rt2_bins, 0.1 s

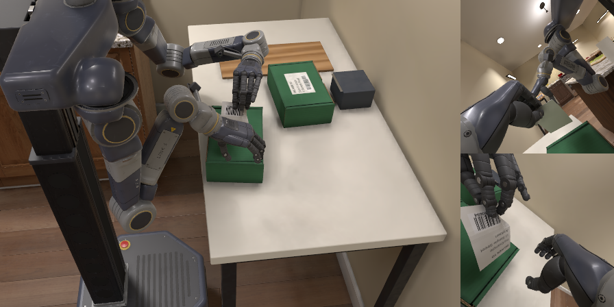R 363 -118 159, 14 0 -99, 99 -1 14, 54, tips 15 13 124, 21 81 126, 4 81 126, -12 82 122, -28 84 109. L 369 14 213, -23 -73 -64, 19 62 -77, 0, tips 16 -42 123, 20 -51 126, 3 -50 125, -11 -43 119, -28 -88 110. Base. Camera 239 -920 973, 8 70 -71, 99 -12 0

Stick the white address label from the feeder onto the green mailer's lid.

0 128 128 128 128 128 128 113 128 128 128 128 128 128 128 128 128 128 128 128 128 128 128 128 129 125 128 128 128 255 127 132 131 129 126 129 128 127 129 127 127 129 128 128 128 128 128 128
